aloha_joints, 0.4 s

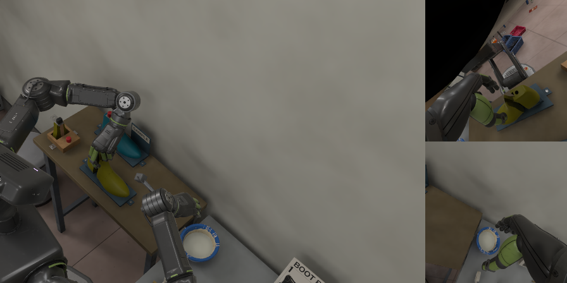R joints 112 53 -85 122 -101 89 -111, 440 -178 189, -1 0 -100, 100 0 -1, 86, tips 15 -4 124, 21 97 126, 3 97 126, -12 98 122, -28 98 106. L joints 96 37 -83 87 134 -110 -109, 396 156 133, 0 -12 -99, 98 19 -2, 57, tips 15 -11 124, 24 -83 125, 7 -82 126, -10 -40 62, -22 -39 56. Torso joints 226. Camera -80 -638 1419, 50 39 -77, 76 -63 17
[1.683, 0.649, -1.457, 1.523, 2.332, -1.925, -1.909, 0.59, 0.015, -0.011, 0.124, 0.024, -0.083, 0.125, 0.007, -0.082, 0.126, -0.010, -0.040, 0.062, -0.022, -0.039, 0.056, 1.957, 0.921, -1.485, 2.128, -1.757, 1.551, -1.937, 0.90, 0.015, -0.004, 0.124, 0.021, 0.097, 0.126, 0.003, 0.097, 0.126, -0.012, 0.098, 0.122, -0.028, 0.098, 0.106, 0.226]

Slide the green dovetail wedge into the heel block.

[1.693, 0.646, -1.448, 1.513, 2.343, -1.941, -1.900, 0.58, 0.015, -0.011, 0.124, 0.024, -0.082, 0.126, 0.007, -0.083, 0.126, -0.010, -0.040, 0.066, -0.021, -0.039, 0.059, 1.957, 0.921, -1.486, 2.127, -1.757, 1.551, -1.938, 0.90, 0.015, -0.004, 0.124, 0.021, 0.098, 0.126, 0.004, 0.098, 0.125, -0.012, 0.098, 0.122, -0.028, 0.098, 0.106, 0.226]
